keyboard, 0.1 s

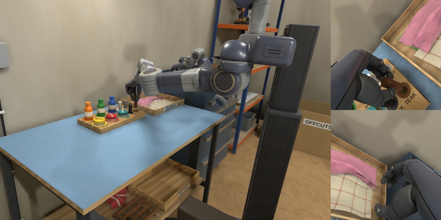R 80 315 1479, -14 98 14, -68 -20 71, 40, tips 14 19 124, 24 74 125, 6 74 125, -10 40 66, -21 39 60. L -145 402 1292, 0 100 0, 60 0 -80, 12, tips 16 -31 124, 24 -59 125, 6 -56 125, -10 -43 56, -22 -42 51. Base. Camera 501, 2 33 94, 100 -7 0

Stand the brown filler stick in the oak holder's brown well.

R> x1 L> f3 x11
